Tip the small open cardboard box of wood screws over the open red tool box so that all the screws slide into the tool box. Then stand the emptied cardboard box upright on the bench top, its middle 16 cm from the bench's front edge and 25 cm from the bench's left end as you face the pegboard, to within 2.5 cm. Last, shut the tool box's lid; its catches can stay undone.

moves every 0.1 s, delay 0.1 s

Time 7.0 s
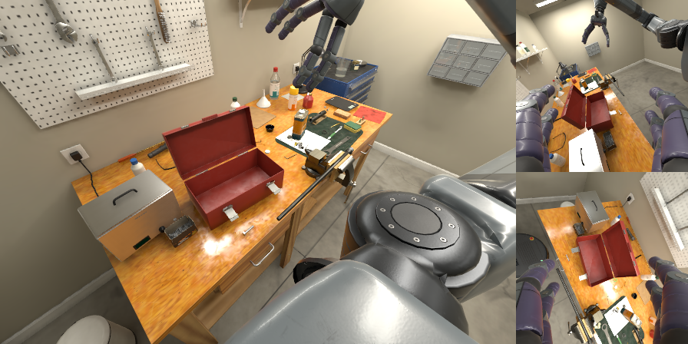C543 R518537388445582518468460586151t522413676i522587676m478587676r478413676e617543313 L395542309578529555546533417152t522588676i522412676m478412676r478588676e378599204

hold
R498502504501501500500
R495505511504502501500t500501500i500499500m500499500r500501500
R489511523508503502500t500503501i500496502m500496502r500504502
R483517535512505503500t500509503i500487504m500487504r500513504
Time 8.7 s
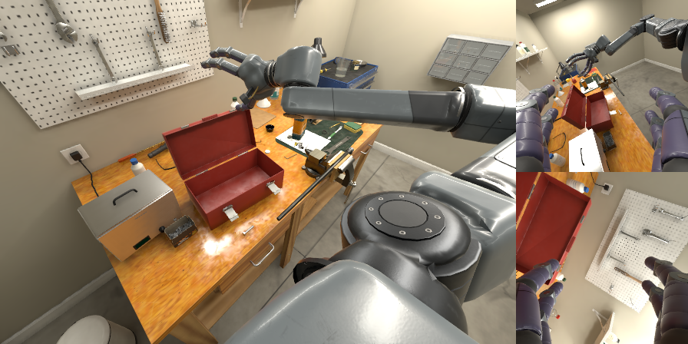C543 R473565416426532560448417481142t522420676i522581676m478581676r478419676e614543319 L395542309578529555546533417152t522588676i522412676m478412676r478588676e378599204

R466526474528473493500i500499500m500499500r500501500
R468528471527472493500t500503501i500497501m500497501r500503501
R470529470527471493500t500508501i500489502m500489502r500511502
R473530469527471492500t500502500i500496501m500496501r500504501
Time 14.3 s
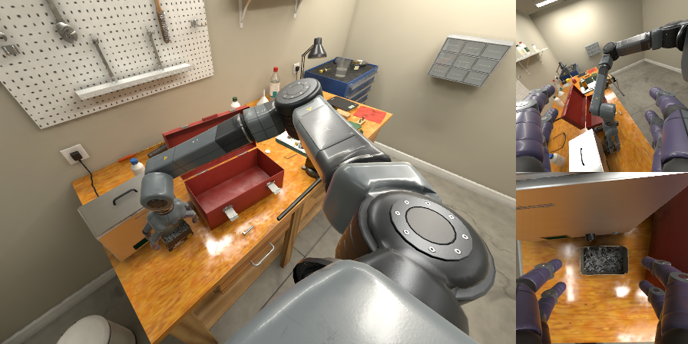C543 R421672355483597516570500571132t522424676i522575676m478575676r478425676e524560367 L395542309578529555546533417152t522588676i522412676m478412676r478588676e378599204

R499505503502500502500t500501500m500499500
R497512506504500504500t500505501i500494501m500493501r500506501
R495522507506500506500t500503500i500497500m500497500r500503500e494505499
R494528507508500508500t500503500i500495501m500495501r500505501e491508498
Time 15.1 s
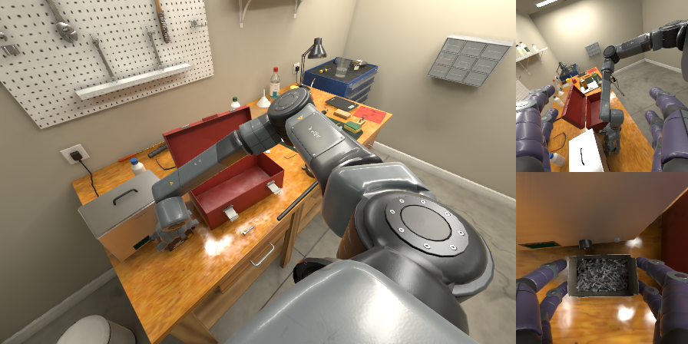C543 R419687359469590530570500571114t522432676i522566677m478566677r478434677e521565366 L395542309578529555546533417152t522588676i522412676m478412676r478588676e378599204

R501504499t500499500i500502500m500502500r500498500
Rt500500499
Rm500505499r500495499
Rt500505500i500497499m500497499r500503499
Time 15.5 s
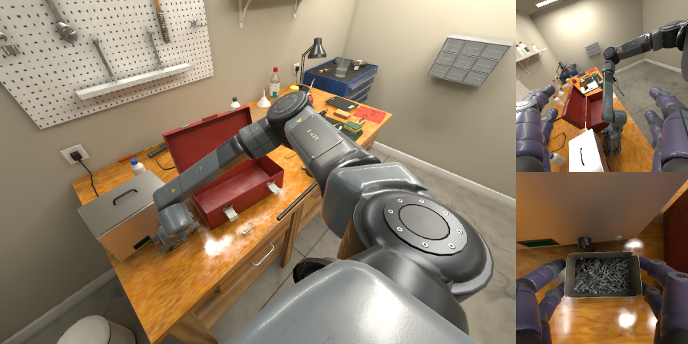C543 R418689359467588533570500571117t522431676i522567677m478568676r478432677e521567366 L395542309578529555546533417152t522588676i522412676m478412676r478588676e378599204

R500501500t500513501i500490500m500489500r500510500
Rt500512500i500489499m500488500r500512500
Rt500501500i500499500m500497500r500502500
Rt500504500i500492501m500487501r500511501
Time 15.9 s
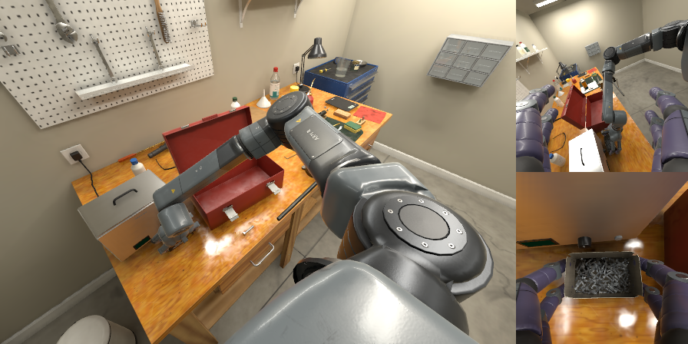C543 R418689359467588533570500571103t522439676i522562676m478564675r478437676e520567366 L395542309578529555546533417152t522588676i522412676m478412676r478588676e378599204

Rt500512501i500482501m500478501r500521501
Rt500515500i500477500m500474500r500525500
Ri500479500
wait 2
R501495498
R503488496500501500500
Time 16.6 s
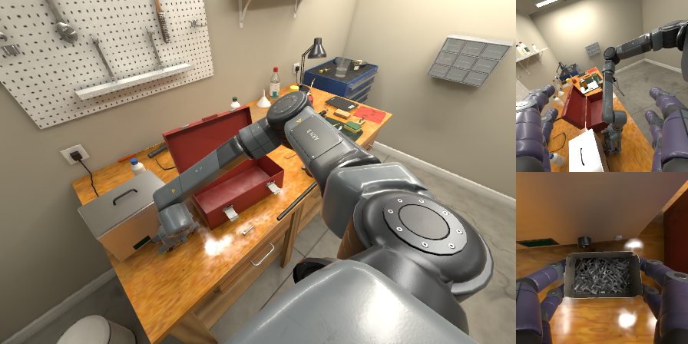C543 R418689359467588533570500571101t522440676i522560676m478563676r478438676e521567366 L395542309578529555546533417152t522588676i522412676m478412676r478588676e378599204

R504473493501504500500
R506461489501508500500
R508453487500513500500e506481502
R509452487500518500500e503481502
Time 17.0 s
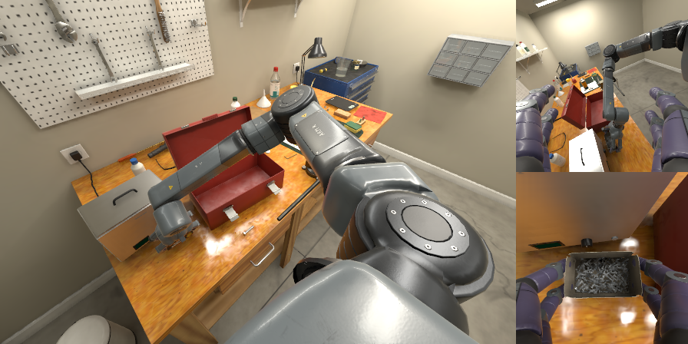C543 R421680356469588535575500567101t522440676i522560677m478563676r478437676e524563366 L395542309578529555546533417152t522588676i522412676m478412676r478588676e378599204

R508454489500522500500e496484500
R508460493500525500500
R509465502499526500500
R511471510498527499500
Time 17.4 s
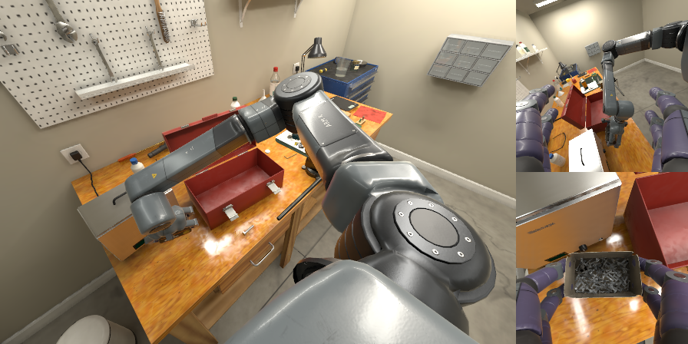C543 R425660352481588543592501539101t522440676i522560677m478563676r478437676e523556367 L395541309578529555546533417152t522588676i522412676m478412676r478588676e378599204

R514478519498527499500
R516483525497526500500
R517486529497526500500
R516486530496526500500
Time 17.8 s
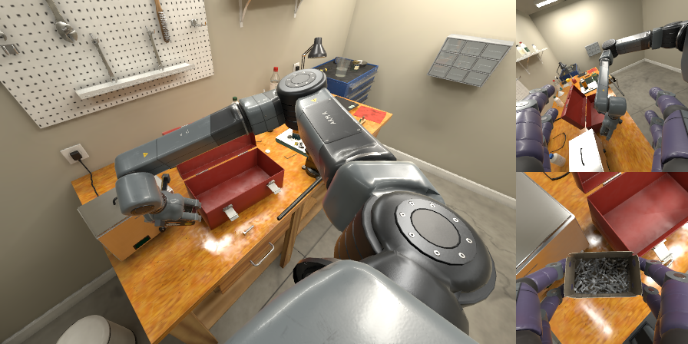C543 R432651359499590543600501500101t522440676i522560677m478563676r478437676e525554367 L395541309578529555546533417152t522588676i522412676m478412676r478588676e378599204

R518488532495525501500
R520490535494524504500
R524494539492523507500e533501501
R527496543490522509500e538502500
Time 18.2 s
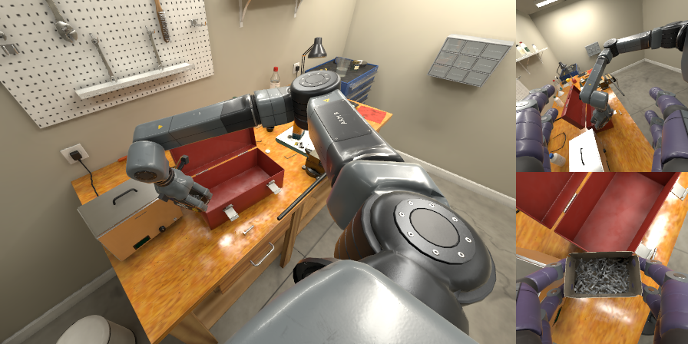C543 R440647374512594533592502461101t522440676i522560677m478563676r478437676e534555368 L395542309578529555546533417152t522588676i522412676m478412676r478588676e378599204

R529497544490522510500e540504497
R529498544490522510500e536505496
R527498544490521510500e531504495
R527498543490521510500
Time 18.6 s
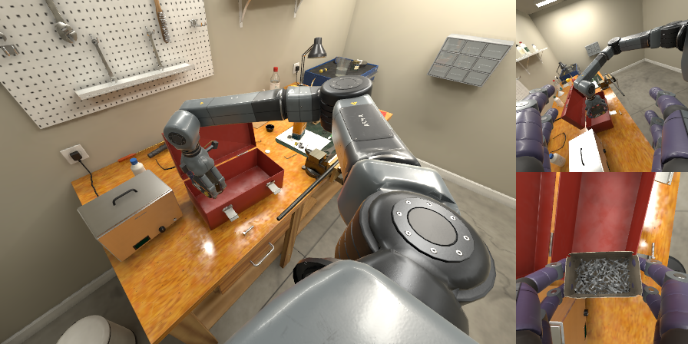C543 R452647392506599514572505431101t522440676i522560677m478563676r478437676e550557367 L395542309578529555546533417152t522588676i522412676m478412676r478588676e378599204

R527497542490521510500
R526498539491519509500
R519498529494515507500
R512498518497509505500
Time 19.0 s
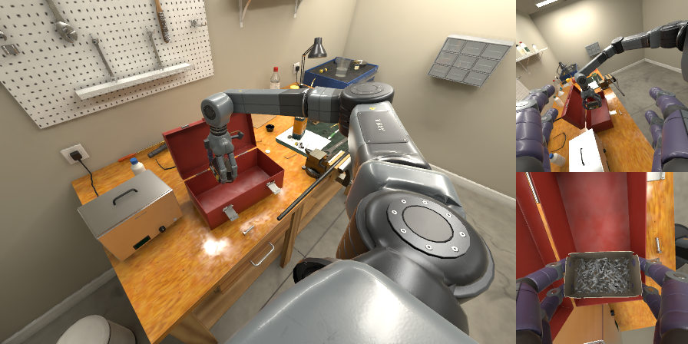C543 R463647411493600498546501411101t522440676i522560677m478563676r478437676e560560364 L395542309578529555546533417152t522588676i522412676m478412676r478588676e378599204

R504497507499504502500
hold
hold
R500497499
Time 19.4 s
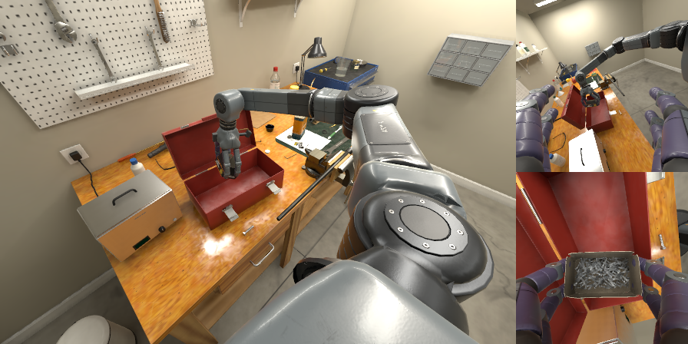C543 R466647416489599495538499408101t522440676i522560677m478563676r478437676e562561364 L395542309578529555546533417152t522588676i522412676m478412676r478588676e378599204

hold
hold
R501497499
hold
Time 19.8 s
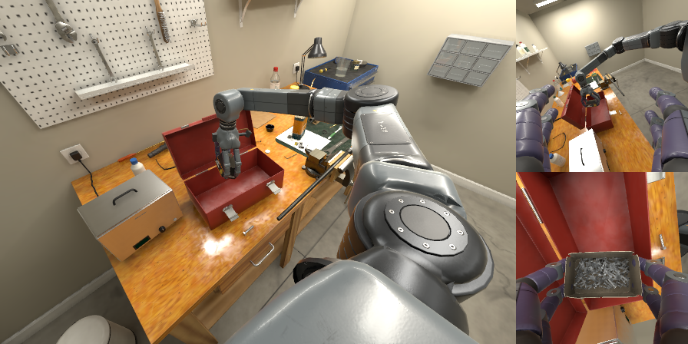C543 R466647416489599495538500408101t522440676i522560677m478563676r478437676e562561364 L395542309578529555546533417152t522588676i522412676m478412676r478588676e378599204

hold
hold
hold
hold
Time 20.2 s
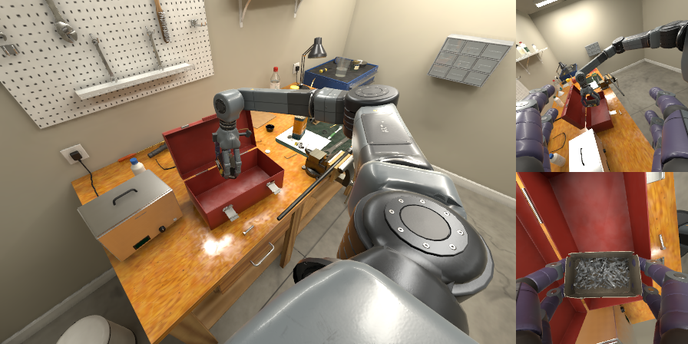C543 R467647416489599495538500408101t522440676i522560677m478563676r478437676e562561364 L395542309578529555546533417152t522588676i522412676m478412676r478588676e378599204

R501497499499500503500
R501497499498500506500
R502498499496500510500
R502498499494500513500
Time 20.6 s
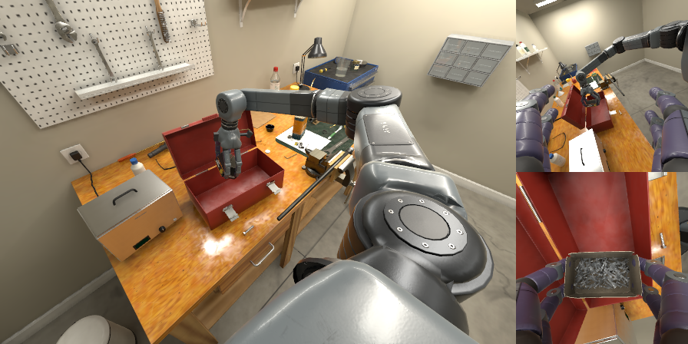C543 R467647416485599494538500408101t522440676i522560677m478563676r478437676e564561363 L395542309578529555546533417152t522588676i522412676m478412676r478588676e378599204

R504499501493500515500
R503498501493500517500
R504499501494500517500
R503499500494500516500
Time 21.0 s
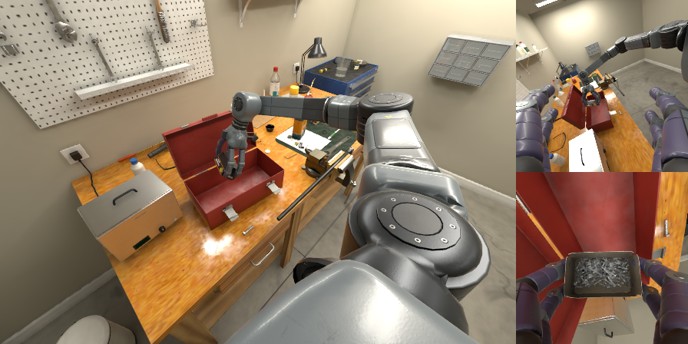C543 R466647416464592484539499408101t522440676i522560677m478563676r478437676e571564360 L395542309578529555546533417152t522588676i522412676m478412676r478588676e378599204

R502498500493501516500
R502499500493501517500
R503500500493500517500
R503500501493500517500
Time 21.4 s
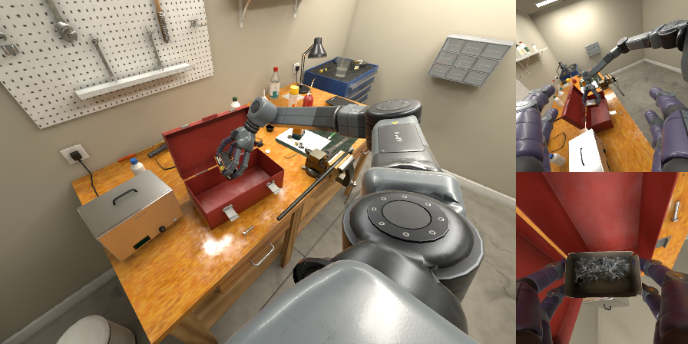C543 R466647416442578475539499408101t522440676i522560677m478563676r478437676e576567358 L395542309578529555546533417152t522588676i522412676m478412676r478588676e378599204

R503500500494500517500
R502500500494501516500
R502500500493501516500
R501500499493500517500
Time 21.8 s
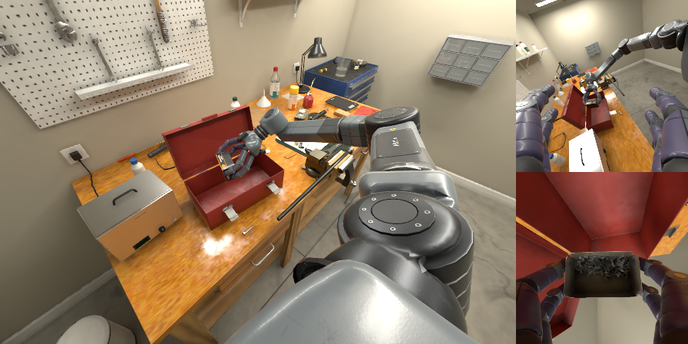C543 R467647416425558469539500408101t522440676i522560677m478563676r478437676e577571357 L395542309578529555546533417152t522588676i522412676m478412676r478588676e378599204

R501500499493500517500
R501499500493501516500e491513502
R501497500493501516500
R500492499494500517500
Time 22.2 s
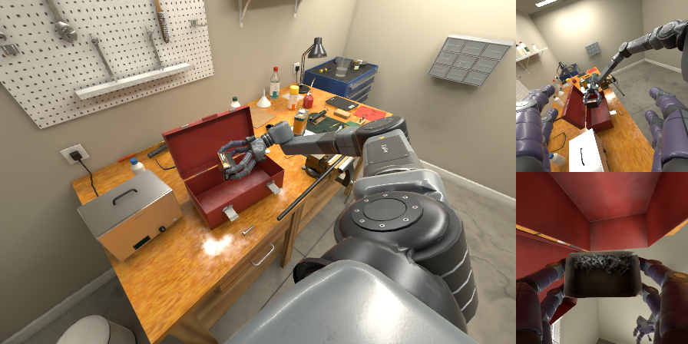C543 R467647416413534464539499408101t522440676i522560677m478563676r478437676e574577357 L395542309578529555546533417152t522588676i522412676m478412676r478588676e378599204

R500485498494500517500
R500476499493500516500
R501469500493500516500
R500464499493500517500
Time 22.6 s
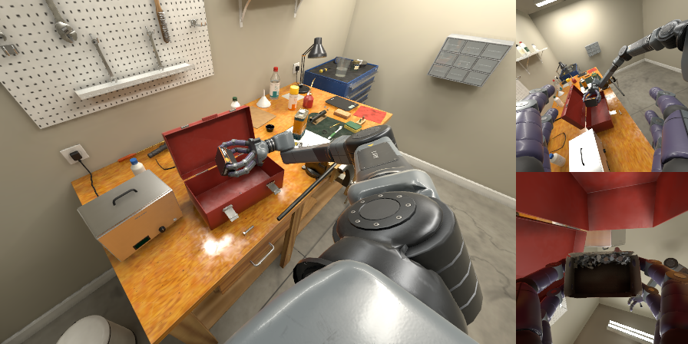C543 R467640416408508462539500408101t522440676i522560677m478563676r478437676e570583357 L395542309578529555546533417152t522588676i522412676m478412676r478588676e378599204

R499461498493500516500t500518499i500475498m500471498r500528498
R499461498493500516500
R500462499494500517500
R499464498494500517500e497500502
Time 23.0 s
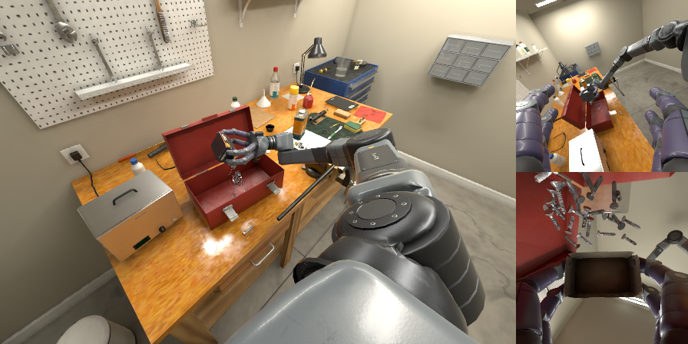C543 R467623416409481463538500408100t522440676i522560677m478563676r478437676e570584356 L395542309578529555546533417152t522588676i522412676m478412676r478588676e378599204

R499465499493500516500e498500501
R499467499494500514500e499503500
R499477498496500511500e498502500
R500484498497500507500
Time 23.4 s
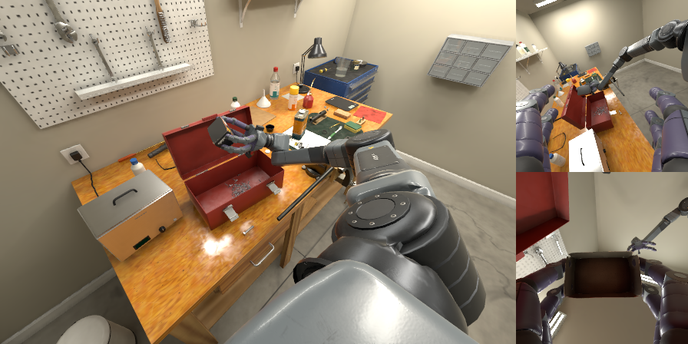C543 R467607416417457466538500408100t522440676i522560677m478563676r478437676e570585356 L395542309578529555546533417152t522588676i522412676m478412676r478588676e378599204

R500492499498500504500
hold
hold
hold
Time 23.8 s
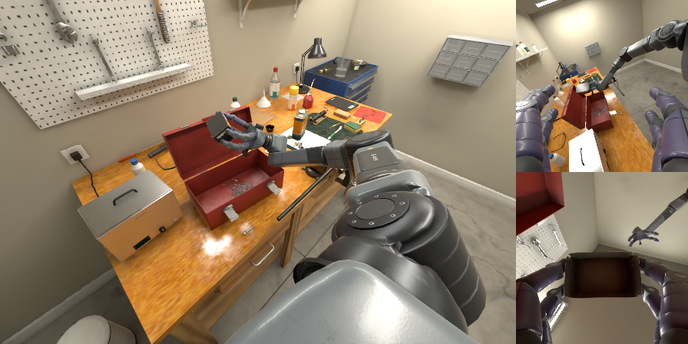C543 R467603416420450467538500408100t522440676i522560677m478563676r478437676e569585356 L395542309578529555546533417152t522588676i522412676m478412676r478588676e378600204

hold
hold
R499497498
hold
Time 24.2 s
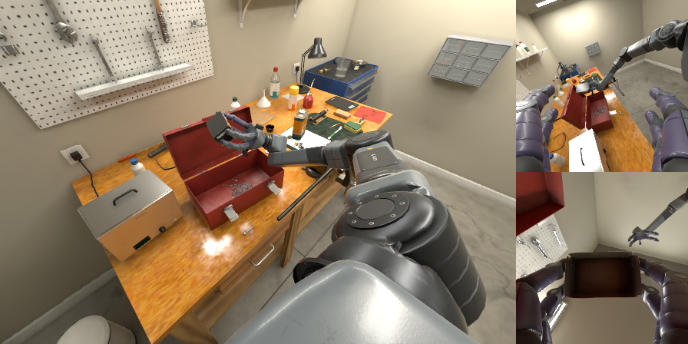C543 R467603416420450467538500408100t522440676i522560677m478563676r478437676e569585356 L395542309578529555546533417152t522588676i522412676m478412676r478588676e378600204

R499498499
hold
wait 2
R500507499502500496500
R500518499504500491500
